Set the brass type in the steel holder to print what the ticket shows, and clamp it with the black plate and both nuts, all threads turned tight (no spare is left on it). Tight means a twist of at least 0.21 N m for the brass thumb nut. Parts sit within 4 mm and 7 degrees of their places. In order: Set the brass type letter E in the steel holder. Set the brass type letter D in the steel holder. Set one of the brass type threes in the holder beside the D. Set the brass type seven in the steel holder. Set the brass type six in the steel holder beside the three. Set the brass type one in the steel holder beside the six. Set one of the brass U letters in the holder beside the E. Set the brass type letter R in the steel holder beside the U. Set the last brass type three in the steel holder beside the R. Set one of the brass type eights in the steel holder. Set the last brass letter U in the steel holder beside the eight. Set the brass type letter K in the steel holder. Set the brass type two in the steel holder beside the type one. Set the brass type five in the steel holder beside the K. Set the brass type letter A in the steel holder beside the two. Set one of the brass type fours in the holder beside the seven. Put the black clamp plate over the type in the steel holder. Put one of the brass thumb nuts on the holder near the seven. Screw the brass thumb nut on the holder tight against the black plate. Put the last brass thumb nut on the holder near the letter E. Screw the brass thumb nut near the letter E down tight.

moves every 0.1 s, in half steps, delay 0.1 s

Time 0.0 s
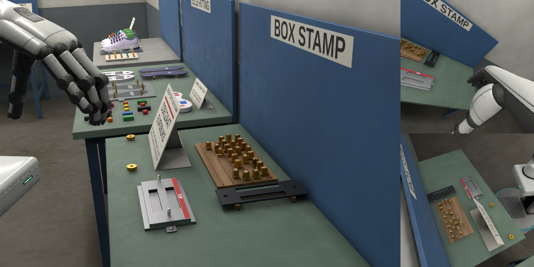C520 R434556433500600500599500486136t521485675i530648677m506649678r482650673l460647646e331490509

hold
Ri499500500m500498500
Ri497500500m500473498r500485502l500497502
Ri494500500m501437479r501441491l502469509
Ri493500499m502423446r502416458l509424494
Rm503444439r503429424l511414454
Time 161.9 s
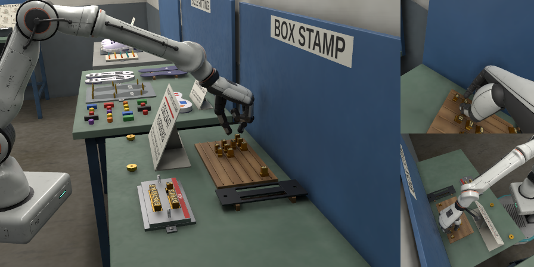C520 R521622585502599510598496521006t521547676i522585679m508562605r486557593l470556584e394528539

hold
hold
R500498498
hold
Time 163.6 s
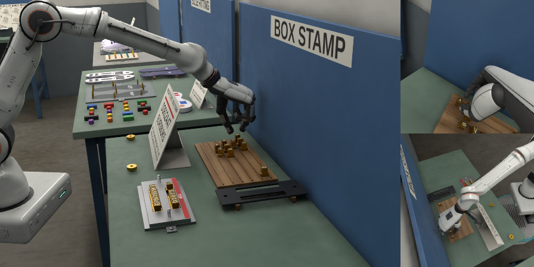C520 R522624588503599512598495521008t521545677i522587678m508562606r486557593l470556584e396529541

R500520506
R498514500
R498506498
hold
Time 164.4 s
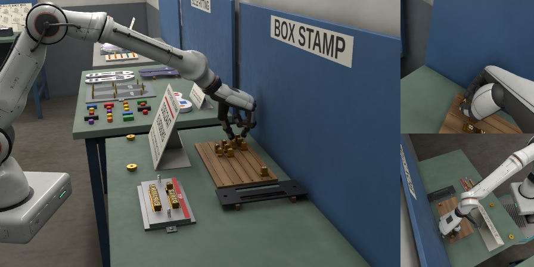C520 R523629589503599512598494521004t521548677i522584679m508562605r486557593l470556584e397530541

Rt500502500i501494500
Rt500505498i500496498m500500499
R498498500t501507497i501494497m501500496r500501496l501500497
R498496500i501495498m501500495r500500496
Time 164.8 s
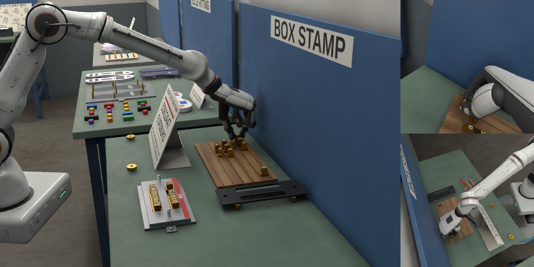C520 R523629589503599512598494521002t521549677i522582678m509562604r486557593l470556584e397530541

R498486498m500500495r500500496l501501496
R498474496m500500495r500500496l501501496
R494462490
R487458480498500502500m500500496r500501496l500501497
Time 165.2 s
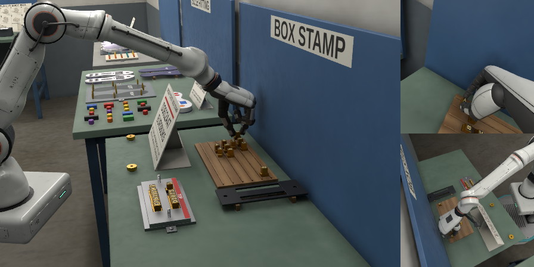C520 R522624589503599512598494521001t521550676i523583679m509562598r486557587l470557578e396529540

R473466453498500504500
R460482429500500506500m500501497r500502498l500501498
R451492408500500506500
R449494404498500508500
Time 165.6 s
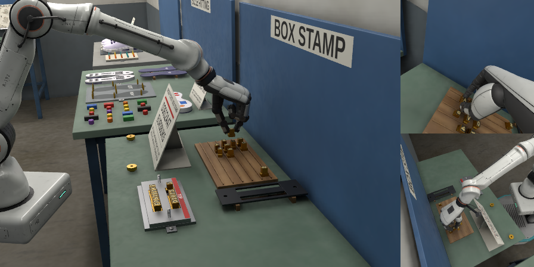C520 R515620575501599511598497521002t521550676i523583679m509563595r486559584l469558576e388524535

R447496402498502508500
R445498402498502510500
R445498402498500510500
R447496400498500510500
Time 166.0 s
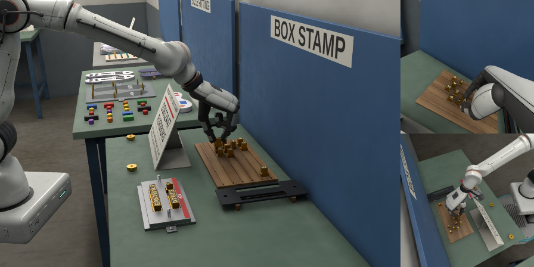C520 R503620554495599510598503520002t521550676i523583679m509563594r486559584l469558576e378520529

R447496402498500508500
R447498404498500508500
R445498402496500510500
R447498400496500510500
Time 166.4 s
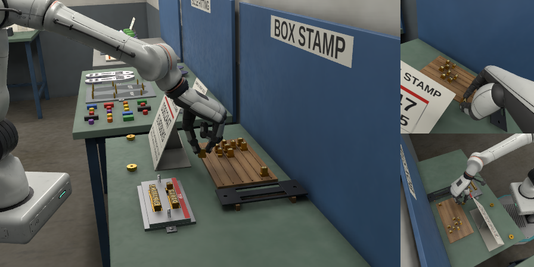C520 R492619533490599509598508520002t521550676i523583679m509563594r486559584l469558576e370518525

R447496400498500510500
R447500402498502510500
R449504406496502510500
R453510412496500508500
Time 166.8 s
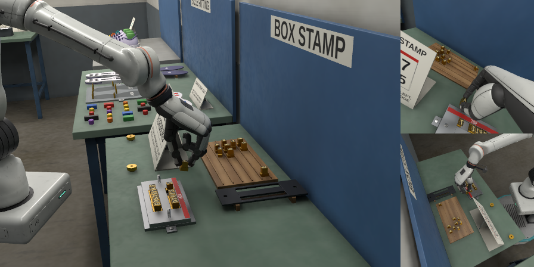C520 R480619512485599508597513518002t521550676i523583679m509563594r486559584l469558576e365517523

R464512435498500506500
R477510459498500506500
R489506480
hold
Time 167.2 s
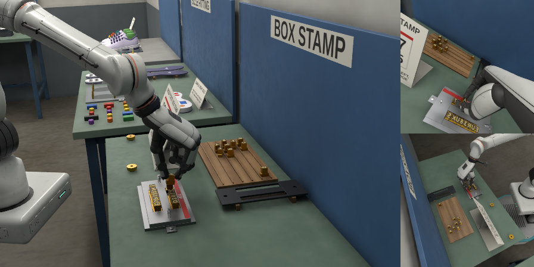C520 R475622502482598507597516518002t521550676i523583679m509563594r486559584l469558576e365517521

hold
hold
hold
hold
hold
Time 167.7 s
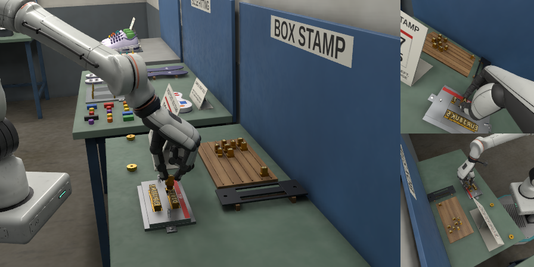C520 R475622502482598506597517518002t521550676i523583679m509563594r486559584l469558576e365517521

R500500500
hold
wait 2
R496506498500502500500
R496514496500504498500
